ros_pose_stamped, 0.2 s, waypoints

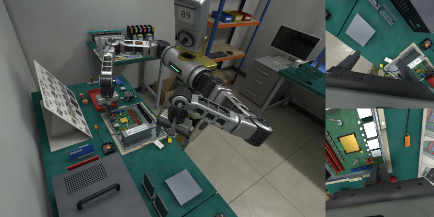R 450 -105 48, 0 -1 -100, 100 1 0, 8. L 340 331 220, 1 0 -100, 50 -87 0, 106. Base. Camera 677 675 777, -47 -60 -64, -84 52 13
right_pose: {position: {x: 0.4495, y: -0.1048, z: 0.0475}, orientation: {x: 0.705, y: 0.709, z: -0.002, w: 0.001}}
right_gripper: {position: 0.0077}
left_pose: {position: {x: 0.3402, y: 0.3310, z: 0.2199}, orientation: {x: 0.967, y: 0.256, z: 0.002, w: 0.001}}
left_gripper: {position: 0.1058}
base: {forward: 0.0000, left: 0.0000, turn_left: 0.000}

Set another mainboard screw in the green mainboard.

right_pose: {position: {x: 0.4515, y: -0.1059, z: 0.0437}, orientation: {x: 0.707, y: 0.708, z: 0.002, w: 0.001}}
right_gripper: {position: 0.0000}
left_pose: {position: {x: 0.3402, y: 0.3308, z: 0.2200}, orientation: {x: 0.967, y: 0.256, z: 0.002, w: 0.002}}
